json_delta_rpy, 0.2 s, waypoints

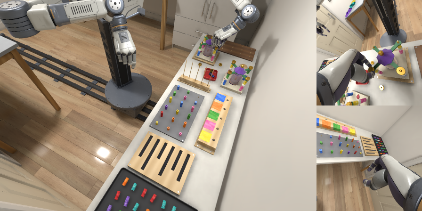R 485 -193 1010, 0 0 -100, 97 -26 0, 17, tips 15 24 125, 15 69 126, 6 43 74, -10 40 66, -22 39 60. L 552 342 917, 2 0 -100, 57 82 1, 6, tips 17 -32 124, 15 -62 125, 7 -45 62, -10 -43 56, -22 -42 51. Base. Camera 1014 -471 1517, -44 38 -81, 61 79 4

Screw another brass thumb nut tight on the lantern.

{"right": {"position": {"x": 0.3, "y": 0.0, "z": -0.3}, "rotation": {"roll": 0.0, "pitch": 0.1, "yaw": 0.0}, "thumb": {"thumb_x": 0.0, "thumb_y": 0.1, "thumb_z": 0.0}, "index": {"index_x": -0.1, "index_y": -0.3, "index_z": 0.0}, "middle": {"middle_x": -0.1, "middle_y": -0.3, "middle_z": -0.4}, "ring": {"ring_x": 0.0, "ring_y": 0.1, "ring_z": 0.0}, "little": {"little_x": 0.2, "little_y": -0.2, "little_z": -0.7}}, "left": {"position": {"x": 1.1, "y": -0.7, "z": 0.0}, "rotation": {"roll": 0.2, "pitch": 0.7, "yaw": -26.5}, "grip": 0.00, "thumb": {"thumb_x": -1.5, "thumb_y": -13.9, "thumb_z": -4.3}, "index": {"index_x": 2.4, "index_y": 16.6, "index_z": -5.9}, "middle": {"middle_x": 0.0, "middle_y": -0.1, "middle_z": 0.0}, "ring": {"ring_x": -0.2, "ring_y": -0.3, "ring_z": -0.2}, "little": {"little_x": 0.5, "little_y": 0.4, "little_z": 0.2}}, "base": {"forward": 0.1, "left": 0.1, "turn_left": 0.0}}
